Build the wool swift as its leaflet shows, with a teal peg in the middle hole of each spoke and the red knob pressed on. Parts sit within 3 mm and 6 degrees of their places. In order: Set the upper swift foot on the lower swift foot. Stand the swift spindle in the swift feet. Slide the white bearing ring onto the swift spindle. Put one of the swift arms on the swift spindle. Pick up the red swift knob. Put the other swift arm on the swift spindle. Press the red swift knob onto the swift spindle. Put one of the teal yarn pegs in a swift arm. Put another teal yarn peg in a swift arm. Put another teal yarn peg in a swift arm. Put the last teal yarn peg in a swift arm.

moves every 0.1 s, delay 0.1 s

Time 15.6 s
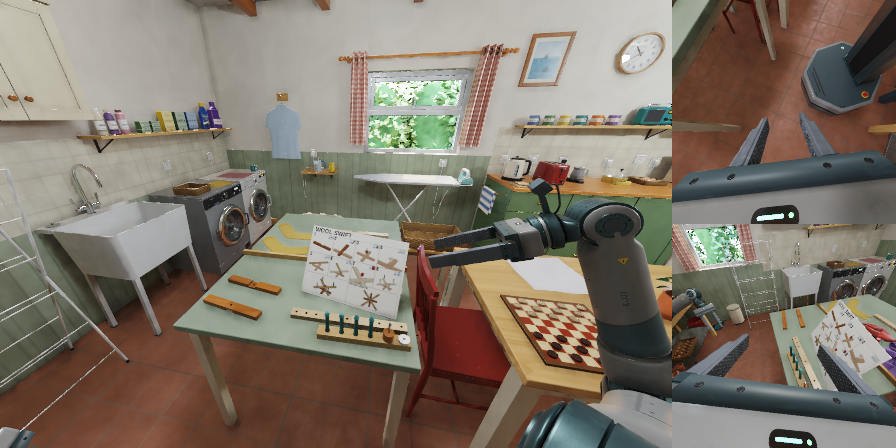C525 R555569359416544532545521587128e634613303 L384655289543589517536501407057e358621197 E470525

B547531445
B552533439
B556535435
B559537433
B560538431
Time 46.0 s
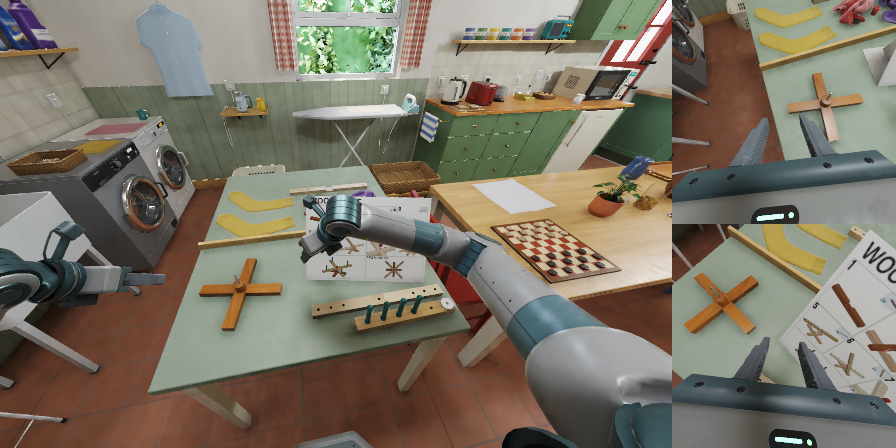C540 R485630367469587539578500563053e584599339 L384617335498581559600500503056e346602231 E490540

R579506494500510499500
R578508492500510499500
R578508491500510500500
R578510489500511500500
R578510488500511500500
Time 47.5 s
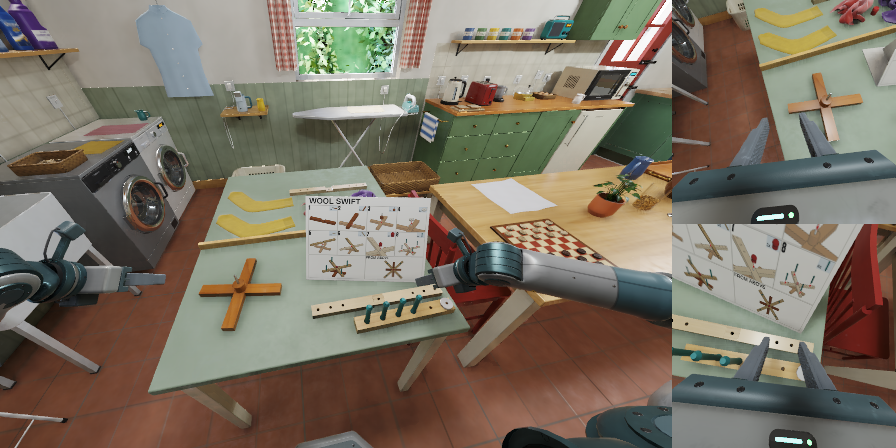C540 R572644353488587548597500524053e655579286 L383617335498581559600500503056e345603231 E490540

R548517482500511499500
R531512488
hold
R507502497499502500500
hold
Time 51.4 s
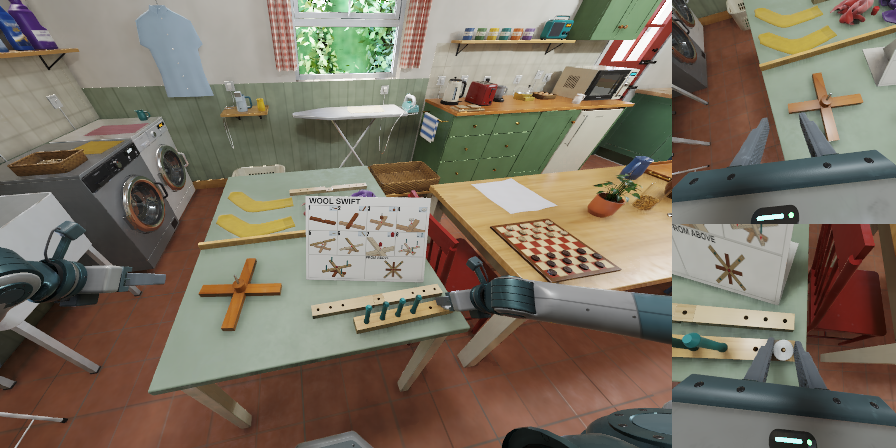C540 R587661348494587549599500513037e660573275 L383617335498581559600500503056e345603232 E490540

R471461508500492500500
R454461515500490500500e487520528
R441465518500488500500
R432472521501488500500
R427478520500488500500
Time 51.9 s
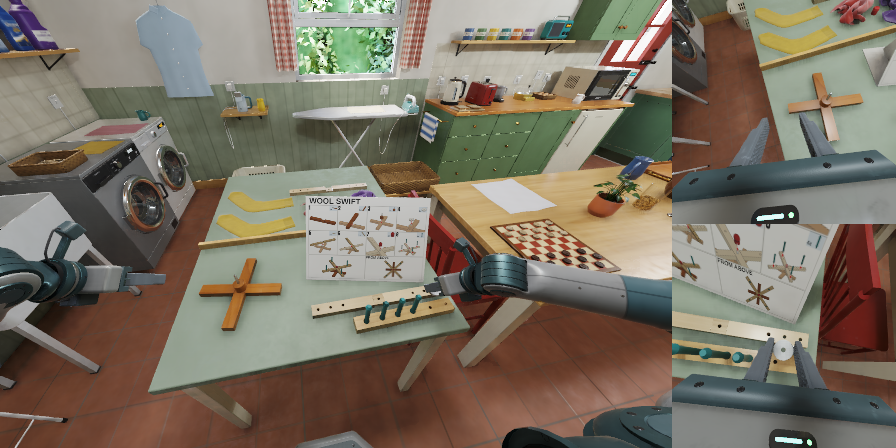C540 R573648353489587548597500523037e657576282 L383617335498581559600500503056e345603232 E490540

R425482519500488500500
R424484518500488500500
R423486517501489500500e442537560
R422488516501489500500e438531558
R421490514501489500500e435526555
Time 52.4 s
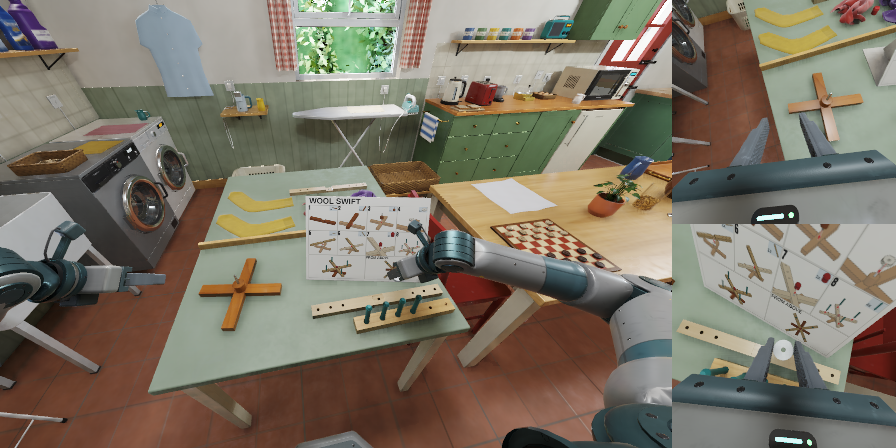C540 R544642360482587545593500538037e640594303 L383617335498581559600500503056e345602231 E490540

R421491513500489500500e433521552
R421493510500489500500
R421493509500489500500
R421494508501489501500
R421494507501489501500
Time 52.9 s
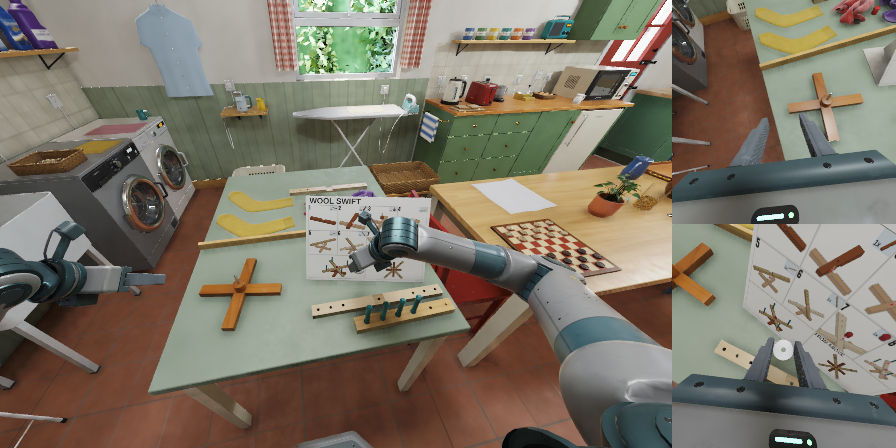C540 R514639365476587542586499551037e614602323 L384618335498581559600500503056e346602231 E490540

R421496505501489501500
R421496503500489500500
R421497502500489500500
R421498500500489501500
R421498499501489501500
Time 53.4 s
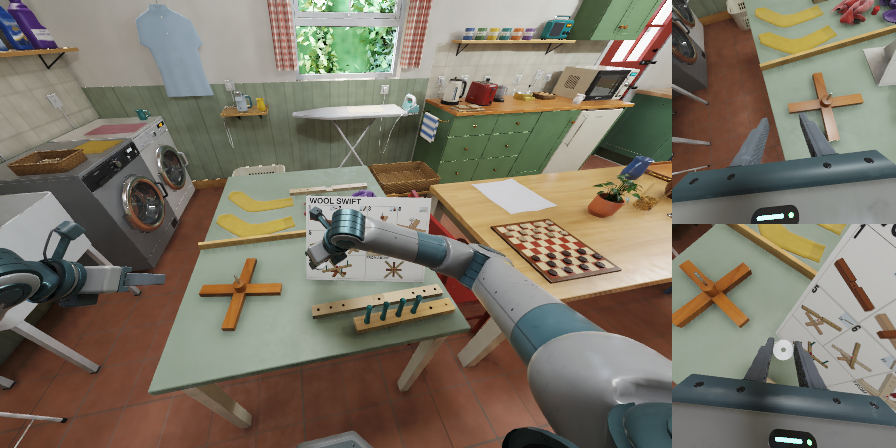C540 R483638367470587538578499563037e587605335 L384617335498581559600500503056e346602231 E490540

R422499497501489501500
R422499496501489501500
R421500495500489501500
R421501493500489501500
R422502491500488501500
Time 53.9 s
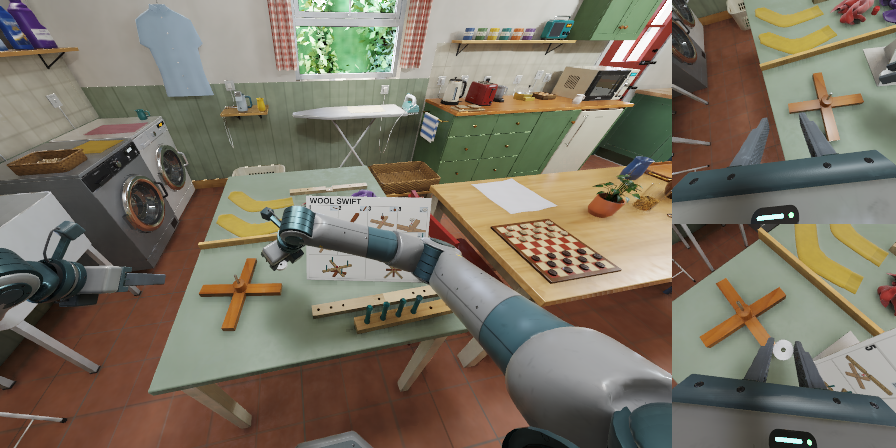C540 R453639366464587533568500574037e561604339 L384618335498581559600500503056e346602231 E490540

R423504490501488501500
R425505489501487501500
R435507489501488501500
R448508490501488501500
R467507493
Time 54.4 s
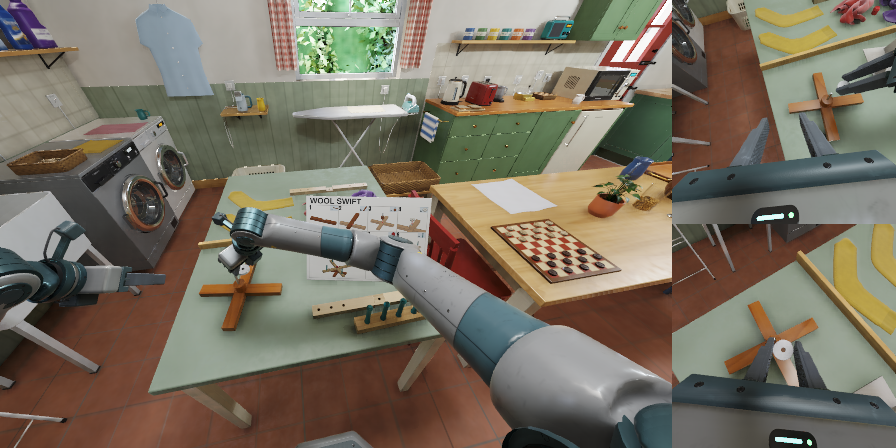C540 R424641362460587527555499584037e536601338 L384618335498581559600500503056e346602231 E490540

R483504496500495501500
hold
hold
R501499499
hold
hold
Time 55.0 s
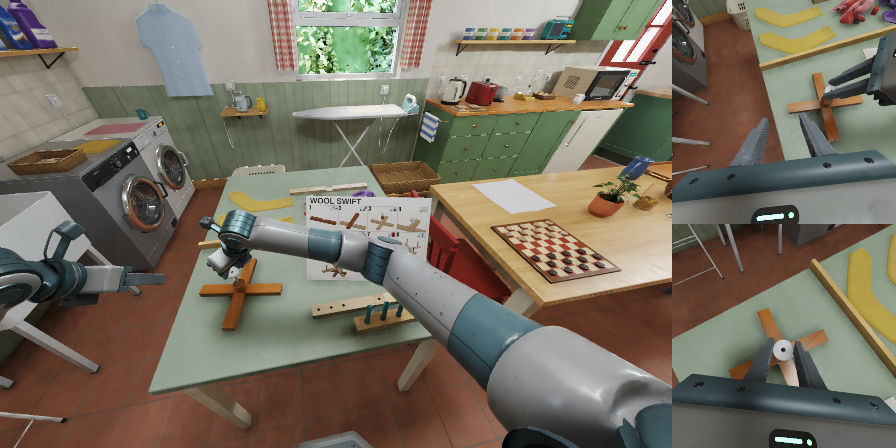C540 R418642361457587525550500587037e530600336 L384617335498581559600500503056e346602231 E490540

hold
hold
R503498500
hold
hold
hold
R501499499
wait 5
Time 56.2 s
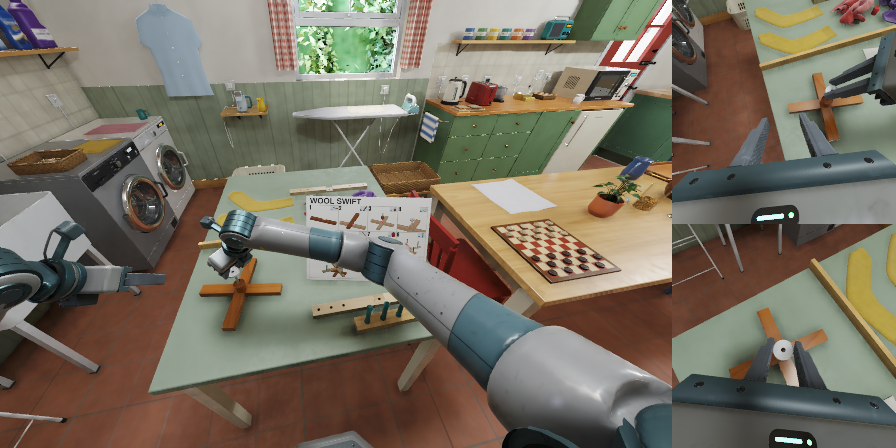C540 R418642361457587525550500587037e530600336 L384617335498581559600500503056e346602231 E490540

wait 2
R502498499
R503498499
R503499500
R503500500
R502503500
R502506499
R501508499
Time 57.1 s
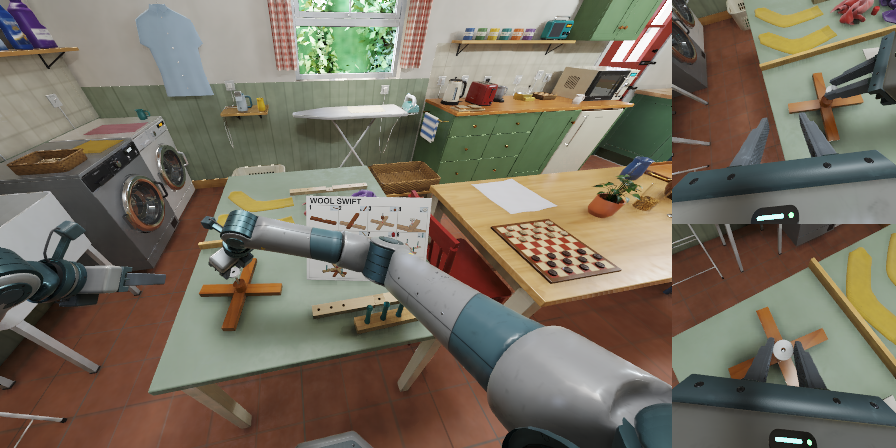C540 R418643361457587524550500587037e530601337 L384617335498581559600500503056e346602231 E490540

R501510499
R501514499
R501520499
R501524499
R502525499
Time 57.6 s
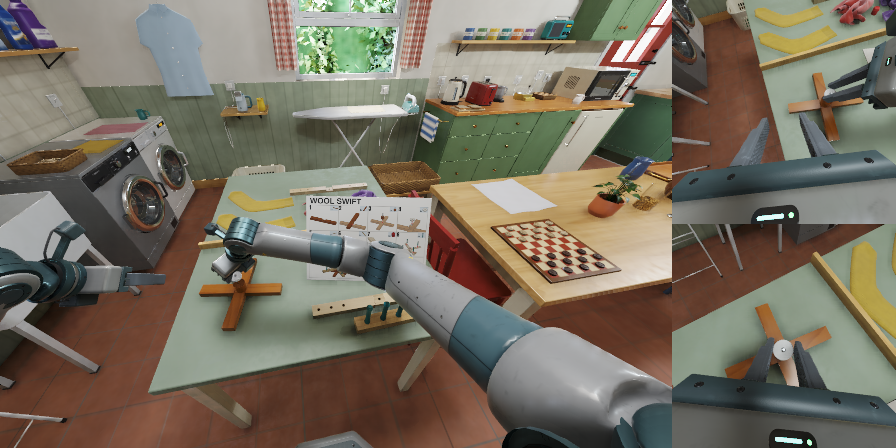C540 R418649361457587525550500587037e531603335 L384617335498581559600500503056e346602231 E490540

R501520499
R501514499
R501507499
hold
hold
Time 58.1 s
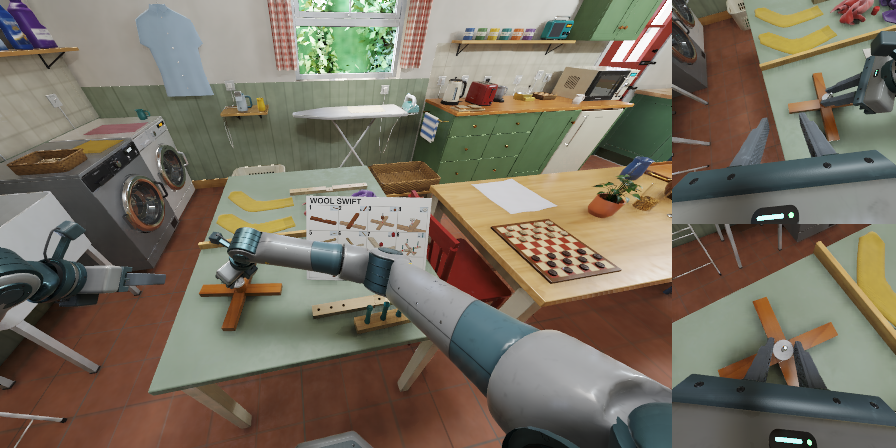C540 R418655361457587525550500587037e531607334 L384617335498581559600500503056e346602231 E490540

hold
R501499499500500500517
hold
hold
hold
R501496500
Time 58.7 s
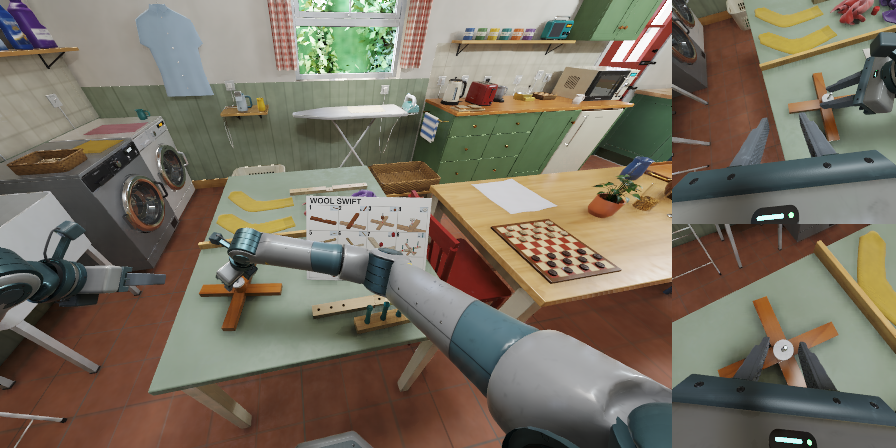C540 R418656361457587525550500587054e531607333 L384618335498581559600500503056e346602231 E490540

R502481500
R504464500500501500500
R515448500500503500500
R528441501501506500500
R544444501501508501500
